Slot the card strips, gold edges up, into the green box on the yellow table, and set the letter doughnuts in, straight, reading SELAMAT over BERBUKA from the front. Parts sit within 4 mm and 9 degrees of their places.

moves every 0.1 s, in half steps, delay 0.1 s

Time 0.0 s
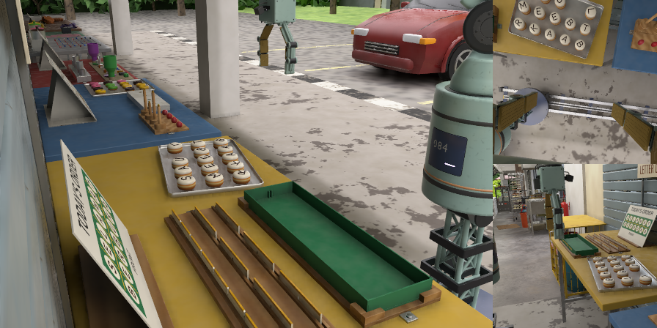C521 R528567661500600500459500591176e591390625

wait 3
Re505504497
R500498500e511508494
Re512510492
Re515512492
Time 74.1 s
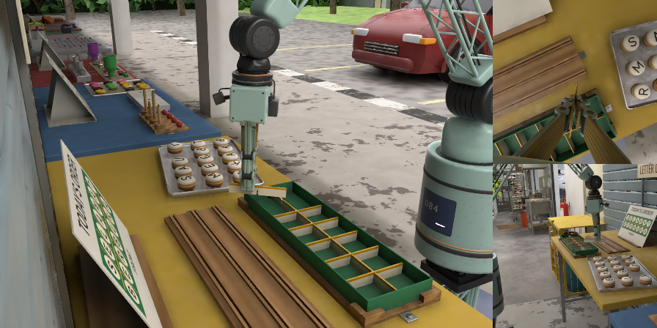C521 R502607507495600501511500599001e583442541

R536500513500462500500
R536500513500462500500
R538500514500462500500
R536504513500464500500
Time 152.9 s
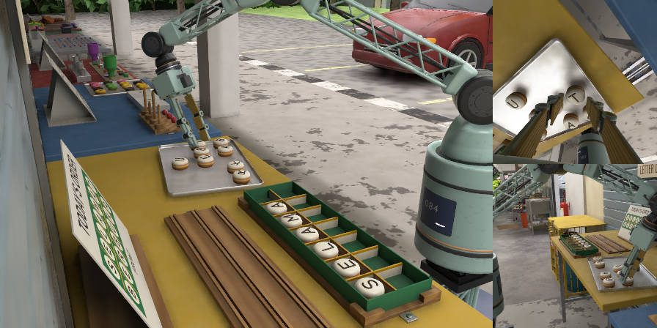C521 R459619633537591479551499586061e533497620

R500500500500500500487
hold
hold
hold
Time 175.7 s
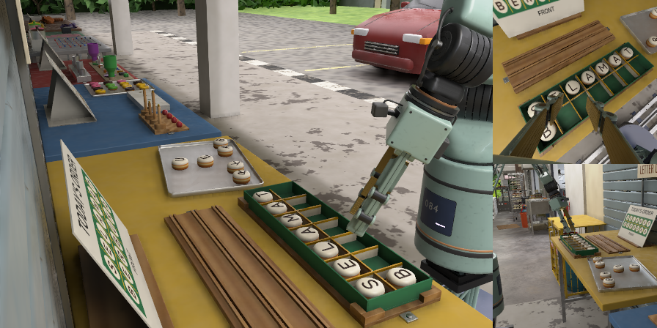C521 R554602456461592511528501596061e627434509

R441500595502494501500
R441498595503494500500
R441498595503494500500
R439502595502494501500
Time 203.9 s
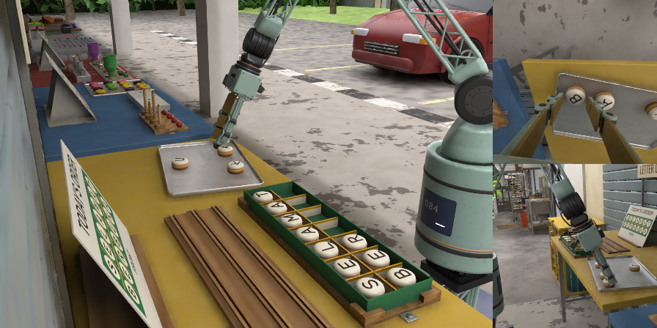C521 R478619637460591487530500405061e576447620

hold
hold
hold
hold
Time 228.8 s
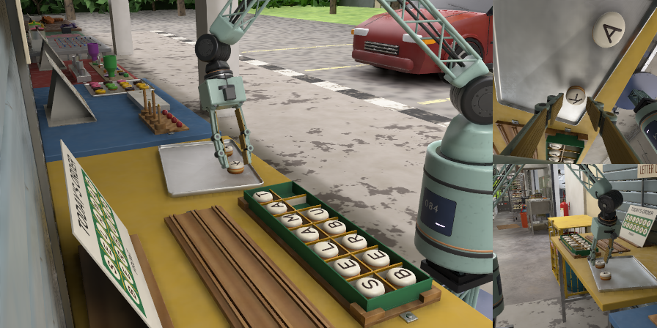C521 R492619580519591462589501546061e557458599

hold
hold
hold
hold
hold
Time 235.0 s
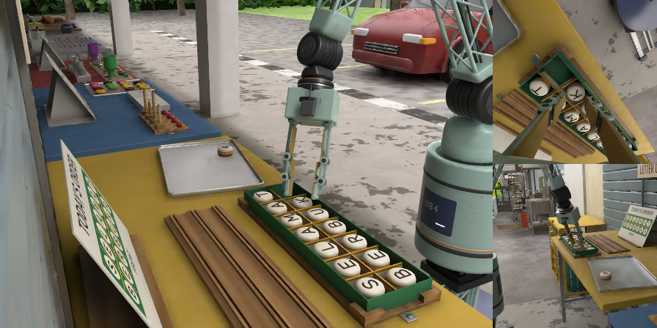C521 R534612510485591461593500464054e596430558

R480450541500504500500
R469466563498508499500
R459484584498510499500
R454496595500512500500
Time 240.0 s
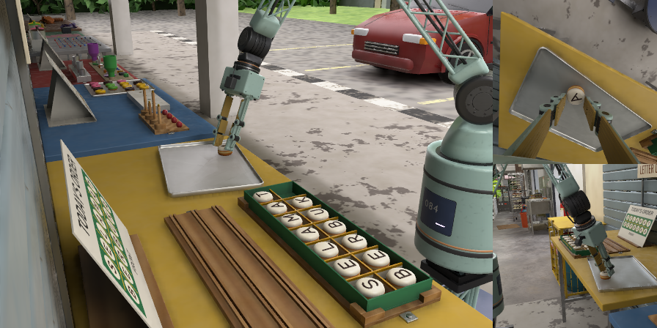C521 R483618618469591471568500427048e575447616

R500484500
R501468498
R505450494
R507444482500498500500
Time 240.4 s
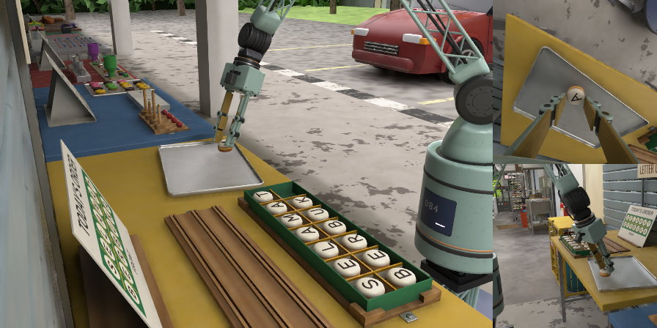C521 R483614618469591472568500427048e577445616

R519452460500494500500
R530468436500490500500
R539486415500486500500
R547494403498486499500
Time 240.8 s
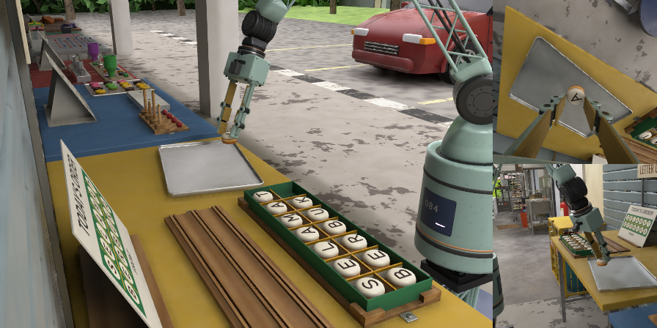C521 R488605607470591471572501431048e585438609

R548500399498486499500
R548498399498484499500
R548500399498484499500
R548500399497484497500
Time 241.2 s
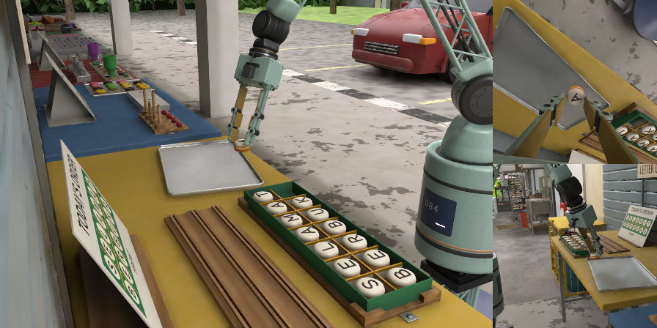C521 R498604585473591469579502439048e590433598

R548500399497484497500
R548500399497484497500
R547500398496484499500
R547500398496484499500
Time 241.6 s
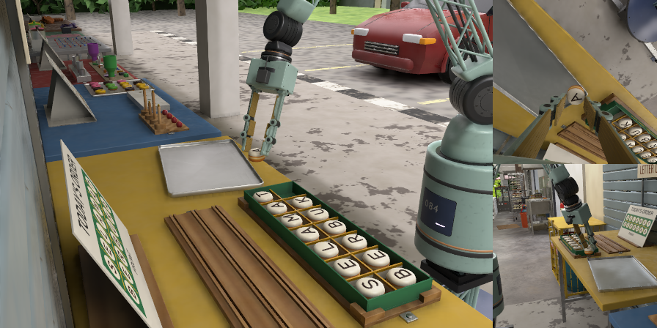C521 R509604563477591466585502447048e594430587

R548500399497484497500
R548502399497484497500
R547506400496484499500
R546508405496484499500
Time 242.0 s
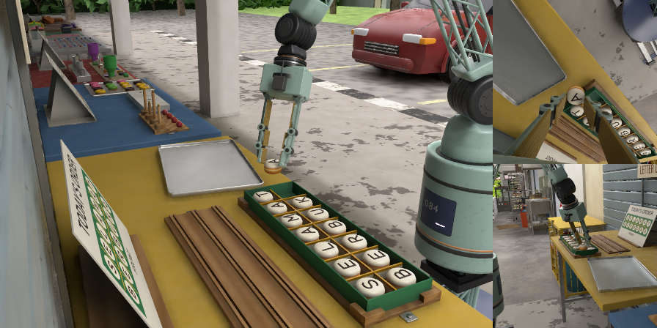C521 R520605541481591464590502457048e598428577

R536508425496488499500
R525508447496492499500
R512506471
R502506489497496497500
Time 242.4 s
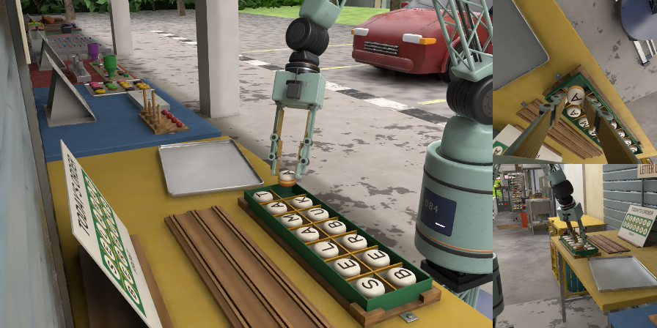C521 R527607527484591463593502464048e600428568

R500504500497498497500
R500502500
hold
hold
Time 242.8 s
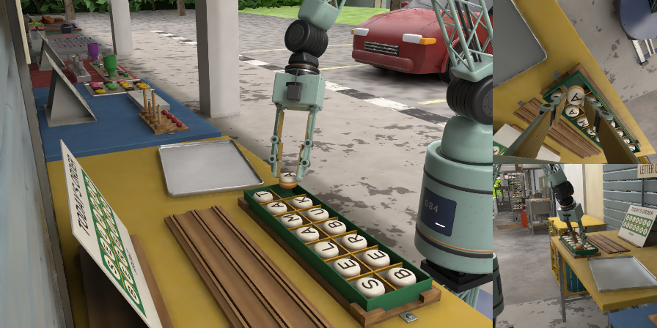C521 R527607526485591461593500465048e598428568

hold
R499512502
R499524502497500500500
R499532502
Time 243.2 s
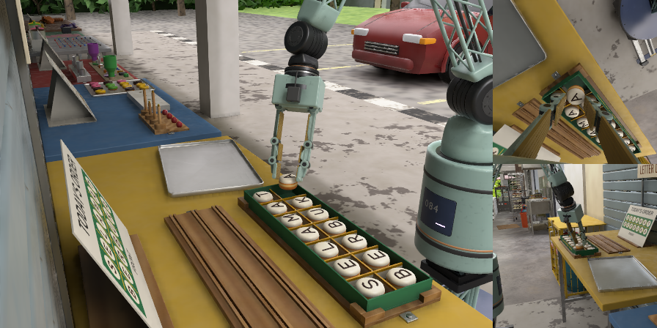C521 R527609526485591461594500465048e597429568

R499532502
R500528500
R500520500
R503510500
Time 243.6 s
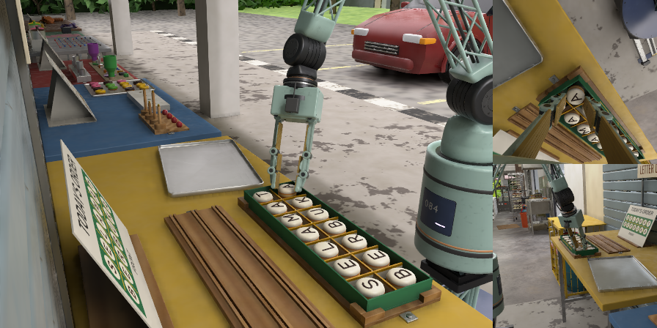C521 R527616526485590460594500465048e590432568

R500506500
R500502500
hold
hold
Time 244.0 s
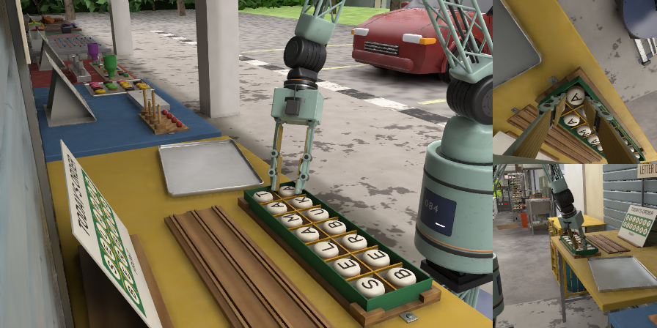C521 R527617526485590460593500465048e589433567

R500500500
hold
hold
R500500500500500500505
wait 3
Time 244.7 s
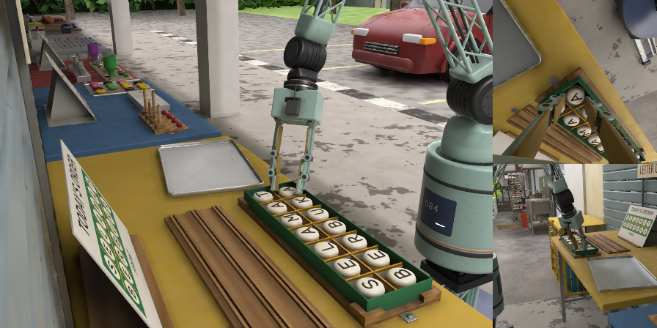C521 R527617526485590460593500465053e589433567

hold
hold
R500490500
R500476500
R502452501
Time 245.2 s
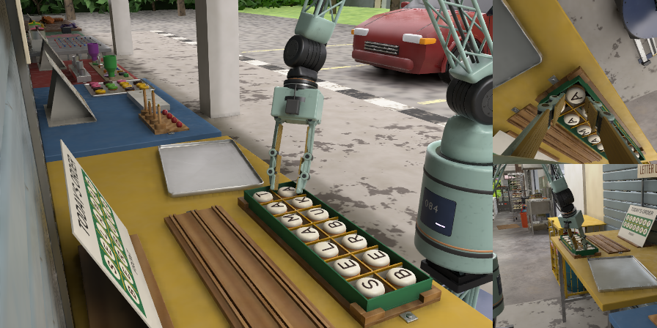C521 R527615526485590460593500465053e589433567

R500434500
R502422501
R498422499501500498540
R498422499501500498540
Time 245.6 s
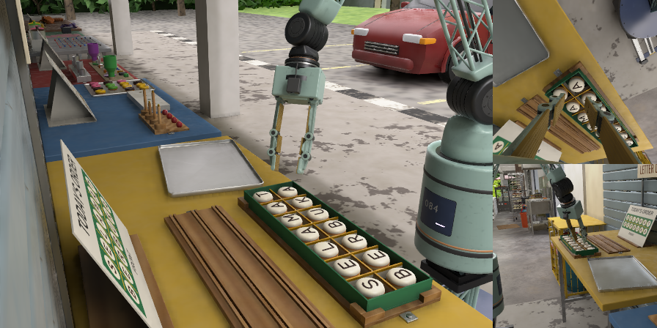C521 R527601526484590460593500464053e602426569

R500426500498500499540
R500434500498500499540
R500448500498500499540
R500468497500500500535
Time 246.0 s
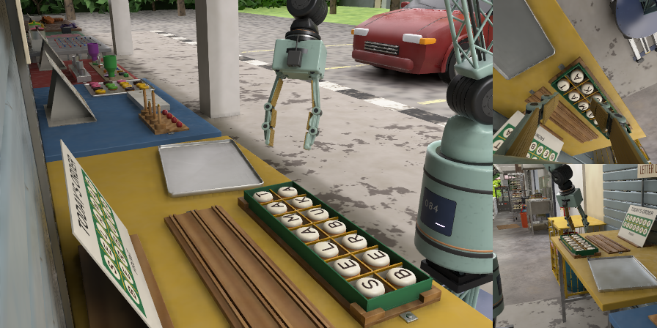C521 R527585526485591461593500464092e616421571

R498486499
R498494499
hold
hold
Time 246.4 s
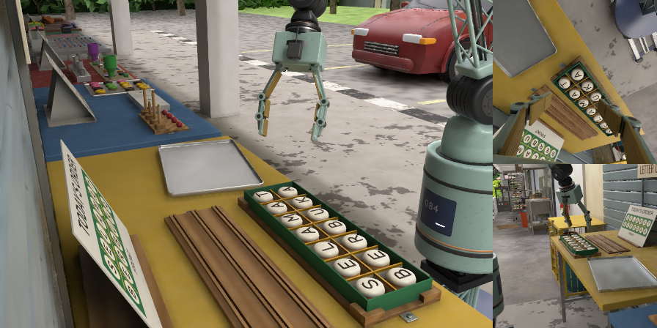C521 R527582526485591461593500464120e620419572

hold
hold
hold
hold
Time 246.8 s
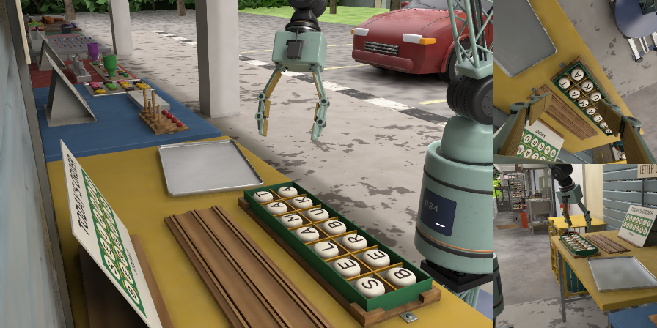C521 R527582526485591461593500464120e620419572

hold
hold
hold
hold
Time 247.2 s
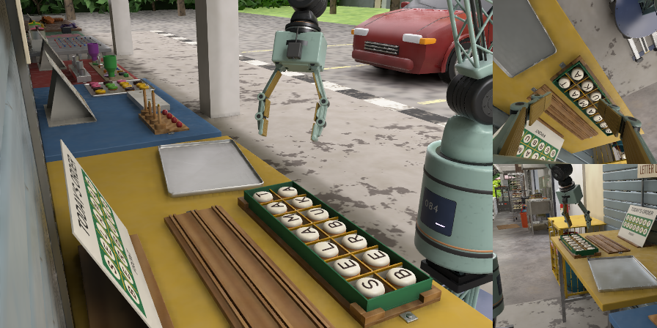C521 R527582526485591461593500464120e620419572

done
